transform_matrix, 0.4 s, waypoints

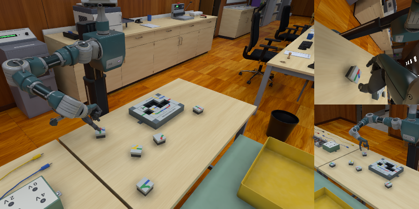R 370 -345 921, 31 42 -85, -80 61 0, 40, tips 15 9 124, 15 84 125, 6 44 74, -10 40 66, -21 39 60. Base. Camera 1042 -793 1515, -50 69 -53, 79 61 4
matrix: -0.518 -0.796 0.315 0.370 -0.678 0.606 0.416 -0.345 -0.521 0.002 -0.853 0.921; gripper: 0.040; thumb: 0.015 0.009 0.124; index: 0.015 0.084 0.125; middle: 0.006 0.044 0.074; ring: -0.010 0.040 0.066; little: -0.021 0.039 0.060
base: 0.000 0.000 0.000

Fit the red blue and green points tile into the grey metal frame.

matrix: -0.529 -0.788 0.316 0.370 -0.674 0.616 0.407 -0.349 -0.516 0.003 -0.857 0.919; ring: -0.010 0.041 0.066
